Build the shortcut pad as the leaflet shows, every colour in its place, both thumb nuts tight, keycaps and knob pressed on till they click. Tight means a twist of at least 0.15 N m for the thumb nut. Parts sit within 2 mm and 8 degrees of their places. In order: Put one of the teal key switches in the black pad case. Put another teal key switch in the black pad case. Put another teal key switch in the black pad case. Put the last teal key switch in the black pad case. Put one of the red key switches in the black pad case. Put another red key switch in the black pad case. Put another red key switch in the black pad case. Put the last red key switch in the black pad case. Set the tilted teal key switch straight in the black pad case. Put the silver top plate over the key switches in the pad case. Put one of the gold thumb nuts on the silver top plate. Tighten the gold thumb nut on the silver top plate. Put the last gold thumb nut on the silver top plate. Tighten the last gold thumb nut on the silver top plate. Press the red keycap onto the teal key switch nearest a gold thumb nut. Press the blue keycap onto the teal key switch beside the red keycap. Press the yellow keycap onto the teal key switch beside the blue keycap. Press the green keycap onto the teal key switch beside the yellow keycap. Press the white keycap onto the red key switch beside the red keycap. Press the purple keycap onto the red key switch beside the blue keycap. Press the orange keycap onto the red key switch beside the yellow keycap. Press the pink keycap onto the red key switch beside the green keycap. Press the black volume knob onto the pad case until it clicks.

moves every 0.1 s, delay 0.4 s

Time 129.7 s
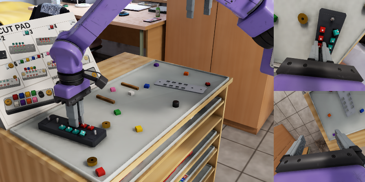C527 R565560541500600500422500437094e646521557 L459612423500600500452500412012e522502419

hold
hold
hold
hold
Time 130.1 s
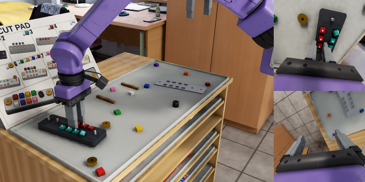C527 R565560541500600500422500437094e646522557 L459613423500600500452500412021e522503419

R507501506 L500489500
R516502513 L501478501
R529505523 L506469504500502500500
R539506531 L514466510500503500507
R547508538 L529470519500506500500
R551508542 L542475529500508500500
R551508542e553508515 L553482536500510499500
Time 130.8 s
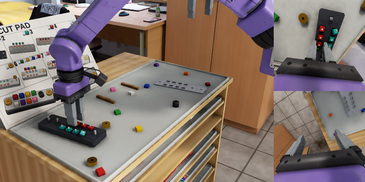C527 R567561543500600500422500437094e648522558 L459609423500600500452500412021e523501419

R548507539 L559488540500511499500
R540506532 L562493542500511499500
R530505524 L563496543500511499500
R518503514 L563498543500511499500
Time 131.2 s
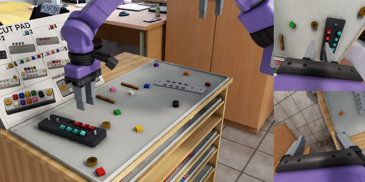C527 R582563555500600500422500437094e662523564 L468600429499600500446500416028e530492421

L563500543500512499500
L563501543500512500500
L563501543500512500500
L563500543500511499500
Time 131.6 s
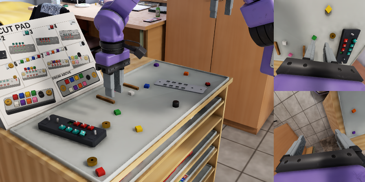C527 R595565565500600500422499437094e677525567 L487597442499600500437500423028e542482426

L563500543500511499500
L564500544500511499500
L564501544500512499500
L563501544500512499500
